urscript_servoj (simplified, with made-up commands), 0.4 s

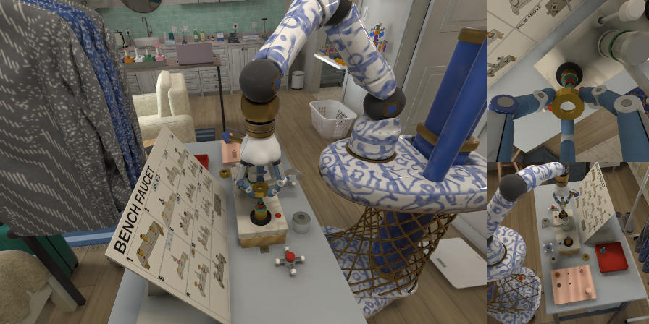R joints -1 34 50 95 -28 65 -151, 440 286 164, 0 0 -100, -87 -50 0, 34, tips 0 -25 146, 22 12 146, -22 12 145. Torso joints 518. Base. Camera 446 729 536, 6 -83 -56, -100 -4 -4
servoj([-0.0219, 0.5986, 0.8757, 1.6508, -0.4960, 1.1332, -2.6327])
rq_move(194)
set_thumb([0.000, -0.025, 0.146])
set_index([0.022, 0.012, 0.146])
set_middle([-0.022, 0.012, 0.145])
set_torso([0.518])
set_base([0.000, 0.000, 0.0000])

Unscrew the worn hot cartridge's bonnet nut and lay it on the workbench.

servoj([-0.2306, 0.6375, 0.6857, 1.5574, -0.4328, 1.1067, -1.9607])
rq_move(221)
set_thumb([0.000, -0.008, 0.139])
set_index([0.002, -0.001, 0.135])
set_middle([-0.002, 0.000, 0.135])
set_base([0.000, 0.000, 0.0002])
